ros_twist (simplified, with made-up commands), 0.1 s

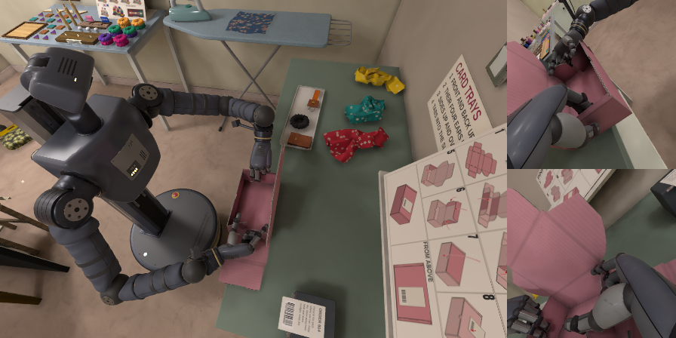R 556 -83 869, 13 99 -7, 99 -12 3, 55, tips 25 0 125, 18 96 127, 6 44 69, -9 41 61, -21 40 56. L 523 121 849, 5 -5 -100, -5 100 -5, 4, tips 16 -45 123, 23 -64 124, 6 -64 124, -10 -43 56, -22 -42 51. Base. Camera 678 -344 1605, -19 53 -83, 96 26 -6

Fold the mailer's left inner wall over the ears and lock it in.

right_twist: {linear: {x: 0.000, y: 0.000, z: 0.000}, angular: {x: 0.00, y: 0.00, z: 0.00}}
right_gripper: {position: 0.055}
right_thumb: {thumb_x: 0.000, thumb_y: 0.000, thumb_z: 0.000}
right_index: {index_x: 0.000, index_y: 0.000, index_z: 0.000}
right_middle: {middle_x: 0.000, middle_y: 0.000, middle_z: 0.000}
right_ring: {ring_x: 0.000, ring_y: 0.000, ring_z: 0.000}
right_little: {little_x: 0.000, little_y: 0.000, little_z: 0.000}
left_twist: {linear: {x: 0.000, y: -0.005, z: -0.030}, angular: {x: 0.00, y: 0.00, z: 0.00}}
left_gripper: {position: 0.000}
left_thumb: {thumb_x: 0.000, thumb_y: 0.010, thumb_z: 0.009}
left_index: {index_x: 0.000, index_y: 0.000, index_z: 0.000}
left_middle: {middle_x: -0.003, middle_y: -0.016, middle_z: 0.001}
left_ring: {ring_x: 0.000, ring_y: 0.000, ring_z: 0.000}
left_little: {little_x: 0.000, little_y: 0.000, little_z: 0.000}
cmd_vel: {linear: {x: 0.000, y: 0.000}, angular: {z: 0.00}}
